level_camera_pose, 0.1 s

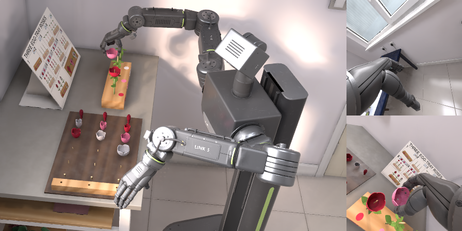R -151 1161 1740, 0 100 -1, -100 0 0, 40, tips 12 11 105, 20 63 105, 5 63 105, -9 35 48, -18 35 44. L -12 1049 878, 0 100 0, 80 0 60, 81, tips 13 10 103, 18 -89 104, 3 -90 105, -11 -90 102, -24 -88 86. Base. Camera 1402, 6 65 76, 100 -10 0
R462790685500600499400500500040t500500500i500500500m500500500r500500500l500500500 L497762469500600500580500560081t500500500i500500500m500500500r500500500l500500500 B500500500

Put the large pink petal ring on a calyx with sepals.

R467790699500600499400500506025t500508499i499496500m500496499l501499501
